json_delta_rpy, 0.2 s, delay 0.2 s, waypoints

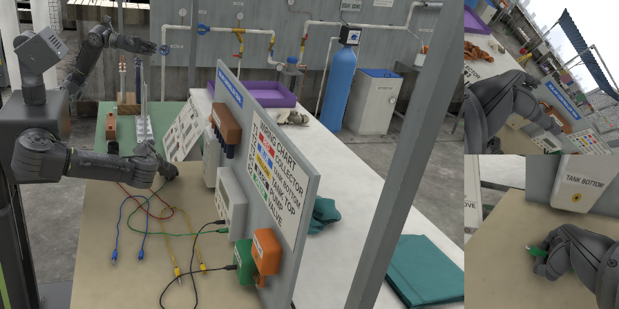R 490 193 4, 4 46 -89, 95 -30 -11, 3, tips 13 27 90, 17 48 90, 6 36 58, -8 34 52, -18 34 47. L 396 307 531, 48 -88 0, -87 -47 16, 81, tips 13 10 103, 18 -89 104, 3 -89 105, -11 -90 102, -24 -88 86. Base. Camera 317 -1246 879, 26 85 -46, 96 -25 10

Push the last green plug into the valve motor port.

{"right": {"position": {"x": 5.0, "y": -51.0, "z": 56.1}, "rotation": {"roll": 1.8, "pitch": 1.3, "yaw": -4.6}, "grip": 0.00, "thumb": {"thumb_x": 3.1, "thumb_y": 6.9, "thumb_z": -2.3}, "index": {"index_x": 0.0, "index_y": -7.1, "index_z": -3.2}, "middle": {"middle_x": 0.0, "middle_y": 0.0, "middle_z": -3.8}, "ring": {"ring_x": 0.0, "ring_y": 0.0, "ring_z": -3.2}, "little": {"little_x": 0.0, "little_y": 0.2, "little_z": -2.3}}, "left": {"position": {"x": 0.0, "y": 0.2, "z": -0.1}, "rotation": {"roll": 0.1, "pitch": -0.1, "yaw": 0.0}}, "base": {"forward": 0.3, "left": 0.6, "turn_left": 0.0}}
